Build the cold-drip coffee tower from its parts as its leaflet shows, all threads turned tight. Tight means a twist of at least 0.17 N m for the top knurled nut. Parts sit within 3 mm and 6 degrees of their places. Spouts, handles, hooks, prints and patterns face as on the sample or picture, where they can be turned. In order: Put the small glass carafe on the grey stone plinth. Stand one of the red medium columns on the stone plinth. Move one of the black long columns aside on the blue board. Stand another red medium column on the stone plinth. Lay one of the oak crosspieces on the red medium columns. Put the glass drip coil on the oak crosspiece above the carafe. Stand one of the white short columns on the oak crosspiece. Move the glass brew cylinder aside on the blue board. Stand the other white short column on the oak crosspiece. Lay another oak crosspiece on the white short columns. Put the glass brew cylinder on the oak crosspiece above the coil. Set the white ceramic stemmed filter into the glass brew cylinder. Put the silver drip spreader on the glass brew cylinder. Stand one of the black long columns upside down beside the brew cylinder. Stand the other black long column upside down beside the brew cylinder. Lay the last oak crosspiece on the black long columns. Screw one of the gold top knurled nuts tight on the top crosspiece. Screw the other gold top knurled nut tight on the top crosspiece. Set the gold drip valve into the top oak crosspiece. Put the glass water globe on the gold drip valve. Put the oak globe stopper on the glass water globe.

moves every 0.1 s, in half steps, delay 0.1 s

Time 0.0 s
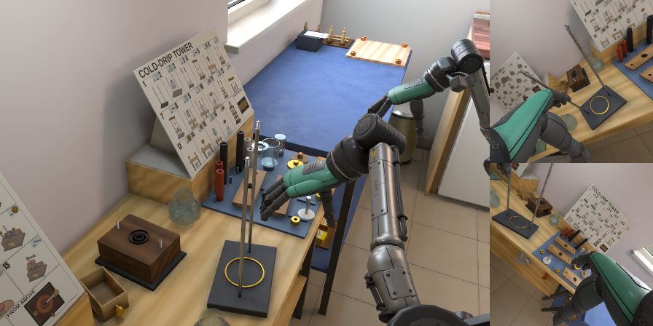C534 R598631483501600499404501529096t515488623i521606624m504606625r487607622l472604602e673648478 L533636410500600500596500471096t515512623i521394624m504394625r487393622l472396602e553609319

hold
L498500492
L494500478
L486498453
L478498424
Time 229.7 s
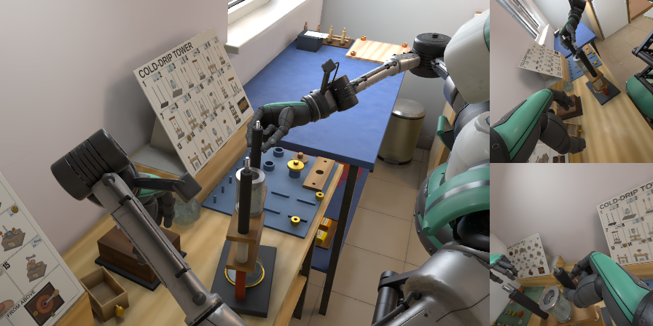C534 R515623446456544422413500549007t514532624i515563625m507544566r490542559l479540554e624598524 L473621376499600500480500402065t515494624i524414625m506413626r490460566l479461560e524610309

R500510500r501500500
Rm500500501r500500501l500499501
Rt500505499
Rt499506498i500494498
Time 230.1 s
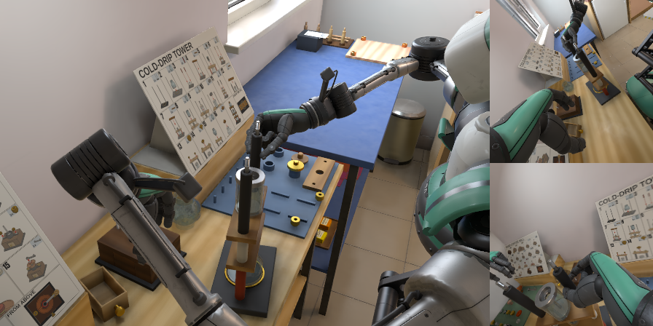C534 R515626446456544422413500549007t515532624i516563625m507544566r490542559l478541553e624599524 L473621376499600500480500402065t515494624i524414625m506413626r490460566l479461560e524610309

Rt499507498i500493498l501500500
Rt500508498i501492498m500500499r500500499l501501499
Rt500506499i501494499l500501499
Rt500502500i500498500l499500500
R500498500t500499500i500501500m500500501r500500501l500499501
Rt500499500i500501500r500500501
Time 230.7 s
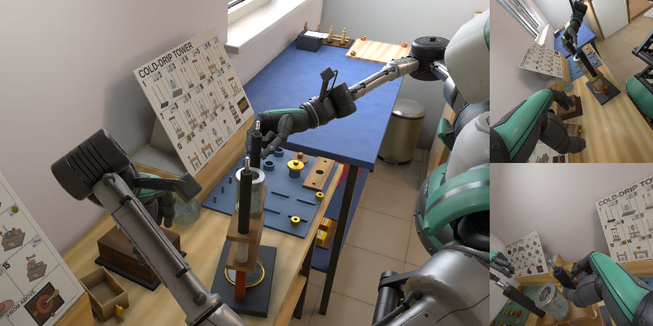C534 R515626446456544422413500549007t515532625i515563625m507544566r490542558l478541553e624599524 L473621376499600500480500402065t515494624i524414625m506413626r490460566l479461560e524610309

R500496500t500498500i500502500
R501492502t500497500i500502500
R503486505t500493500i500506500m500500501r500500501l500500501
R505478508t500493500m500500502r500499503l501499502
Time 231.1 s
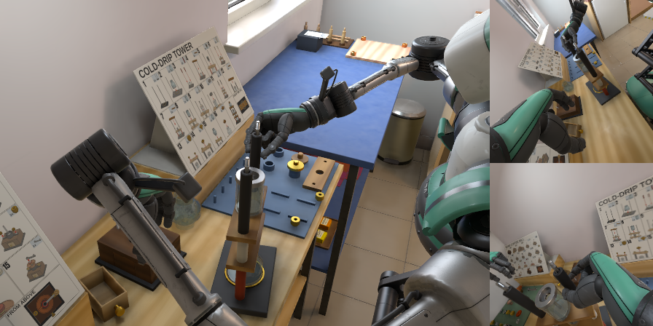C534 R515625446456544422413500549011t515529625i515566625m507544567r490542559l478540554e624599524 L473621376499600500480500402065t515494624i524414625m506413626r490460566l479461560e524610309

R508466514r500498503l501499503
R511452517m499499505r500498503l501499503e527474502
R513444520i500501500m499499505r500499503e531472500
R513444520t500499500m500500505l500500502
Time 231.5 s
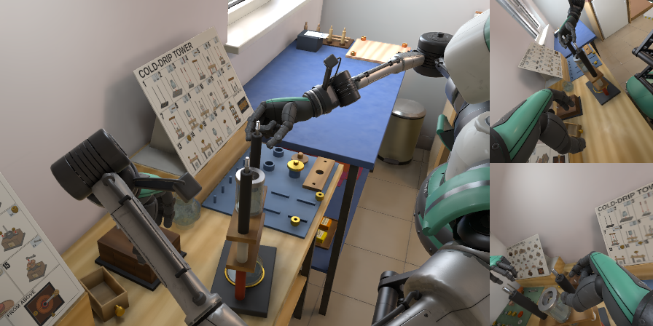C534 R516618449456544422413500549020t515523625i515571625m507544569r490540563l479539557e628596524 L473621376499600500480500402065t515494624i524414625m506413626r490460566l479461560e524610309

R511450517r500500502
R507470512m500500501
R503484508
hold
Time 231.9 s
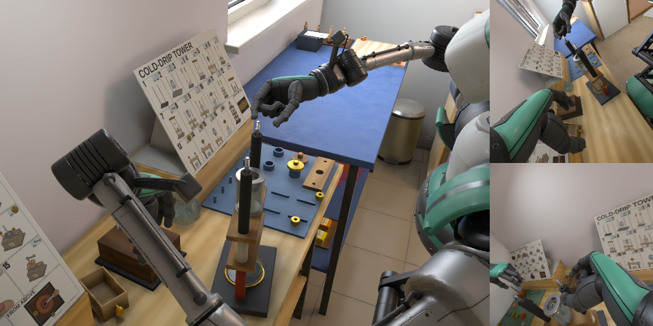C534 R519609452456544422413500549021t515522625i515572626m507544574r490540565l478539559e633592523 L473621376499600500480500402065t515494624i524414625m506413626r490460566l479461560e524610309

hold
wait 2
Rt500496500i500505501m500500504
Rt500486502i502514502m499504522
Rt500475500i505526500m498527543
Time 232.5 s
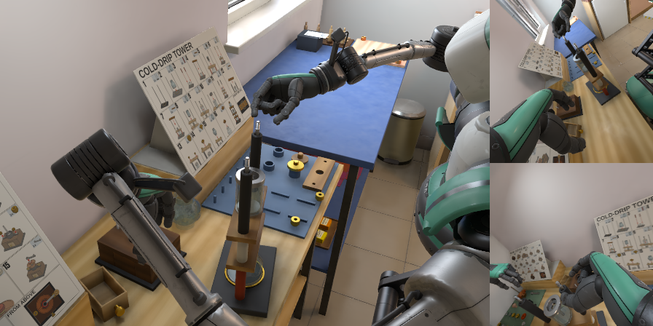C534 R519608453456544422413500549022t515521625i515573626m506543575r490540566l478539559e633592523 L473621376499600500480500402065t515494624i524414625m506413626r490460566l479461560e524610309

Rt500472498i506526498m500549543
Rt500480497i506518497m501556526
Ri504508498m502534507
Rm501517500
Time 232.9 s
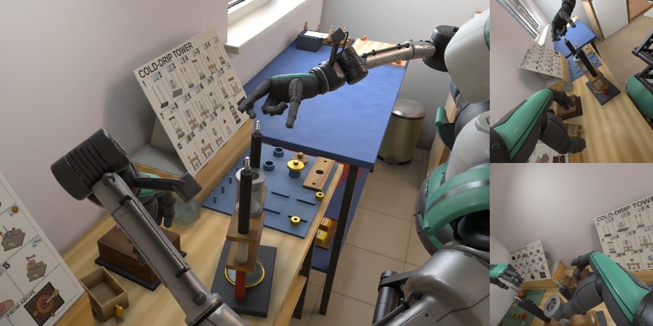C534 R519608453456544422413500549090t515491624i522603625m505589625r490540566l478539559e633592523 L473621376499600500480500402065t515494624i524414625m506413626r490460566l479461560e524610309

hold
Rt500502501i500497501m500497500
R504504507502500499500t500507501i500491501m500489500
R510512515505500497500t500512501i500489500m500488500
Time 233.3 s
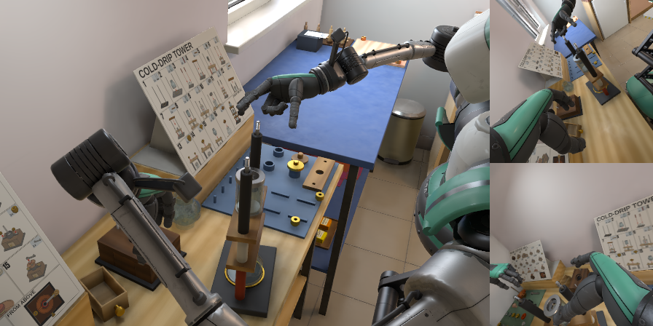C534 R519608453456544422413500549096t515489623i524604625m506604625r490540566l478539559e633592523 L473621376499600500480500402065t515494624i524414625m506413626r490460566l479461560e524610309

R519526531511498495500t500513501i500490499m500488500
R528540544516498492500i500492499m500495500
R538552557520498490500i500495500m500495500
R543562565523498488500t500503498
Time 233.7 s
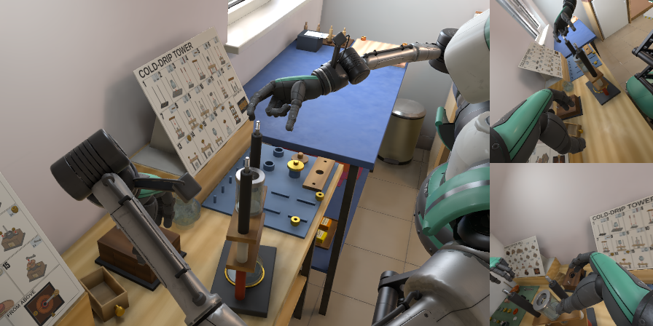C534 R522614458459551425412500548071t515504626i524590625m506590625r490540566l478539559e639594523 L473621376499600500480500402065t515494624i524414625m506413626r490460566l479461560e524610309

R546566570526498486500t500498500i500497501m500496500r500501500
R545566571528498487500t500499500i501500500m500499500
R545566571528496487500t500501500i500499500
R545568571526496486500t500507500i500498500m500498500
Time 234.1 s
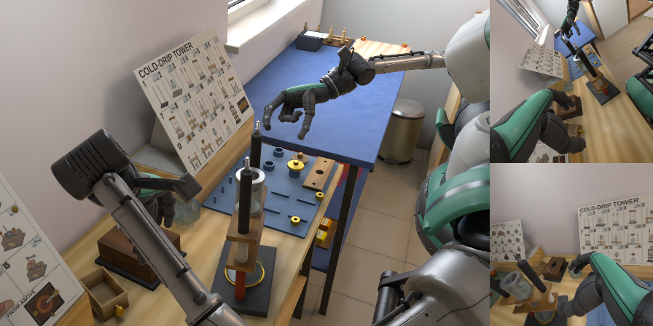C534 R531628473465567434412500547068t515503625i524586626m506586625r490540565l478539559e651599520 L473621376499600500480500402065t515494624i524414625m506413626r490460566l479461560e524610309

R546568570528498485500t500511500i499496500m500496500r500500497l501501498e539518480
R546568570529498486500t500500499i500501500m500501500r500500501l500500501e539520480
R544566570528498487500i500503500l500500501
R544566569526498486500t500495500r500500502
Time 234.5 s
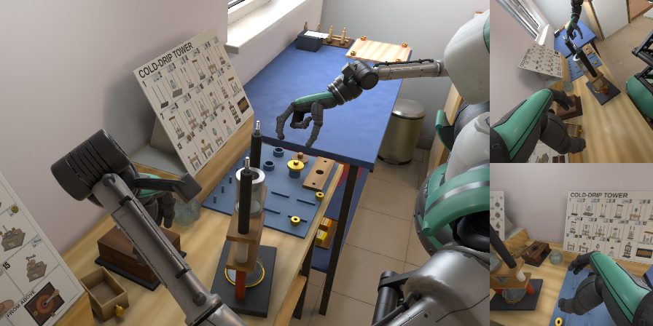C534 R541642488474581448410499544058t515511625i523584626m506584625r490540564l479539558e660602516 L473621376499600500480500402065t515494624i524414625m506413626r490460566l479461560e524610309

R546568570526498486500t500498500
R546568570526496486500
R545568571526496486500
R544568569528498487500e516504488
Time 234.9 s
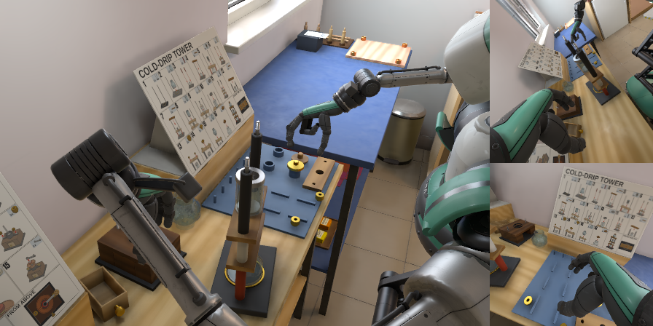C534 R551657503482591463409500542066t515506624i524587626m506587625r490540566l478539560e666603513 L473621376499600500480500402065t515494624i524414625m506413626r490460566l479461560e524610309

R545568568528498487500e517504489
R545568568528498487500e511504491
R544568567526498486500
R540566564525498487500
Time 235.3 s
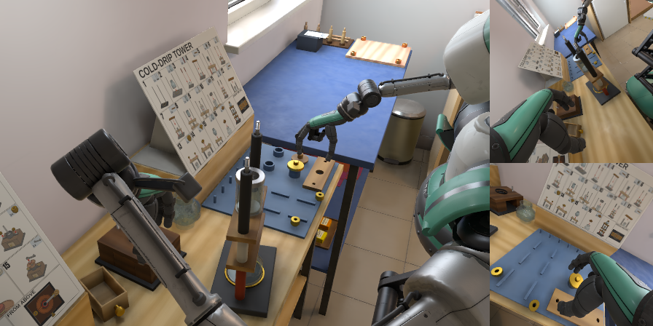C534 R560671518492598481409500541066t515506624i524587626m506587625r490540566l478539560e669604511 L473621376499600500480500402065t515494624i524414625m506413626r490460566l479461560e524610309

R536562553521498489500
R528554541516498492500
R519540526511500495500
R510528515508500497500
